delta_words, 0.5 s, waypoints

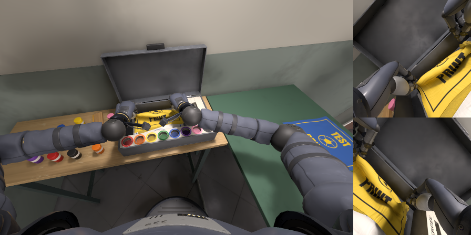R -13 495 456, -8 90 43, -36 -43 83, 0, tips 13 49 124, 22 49 125, 4 49 126, -13 47 121, -28 49 109. L -208 495 410, -9 90 43, -1 43 -90, 0, tips 16 -40 125, 23 -52 126, 8 -49 125, -13 -47 122, -28 -49 109. Base. Head 0 52. Camera 558, 0 79 62, 100 0 0

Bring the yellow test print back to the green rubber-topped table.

R up 14 near 2 tipnear 2t500495500i501503501m500502499r500504500l500504500 L up 14 near 2 tipnear 2t504462479i495524489m497510494r500500500l500500500 B500500500 E499500
